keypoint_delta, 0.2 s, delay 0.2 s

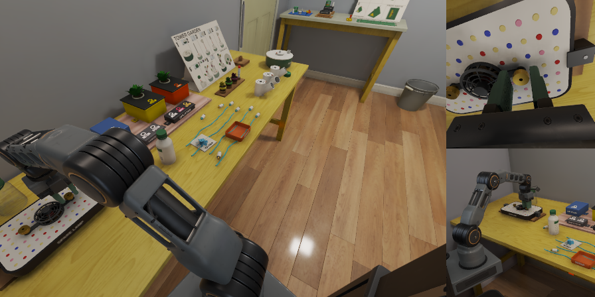R -474 518 347, 0 100 1, 60 0 80, 28. Base. Camera 588, 0 69 72, 100 0 0

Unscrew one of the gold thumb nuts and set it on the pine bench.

R501500500472500538528501461 B500500500
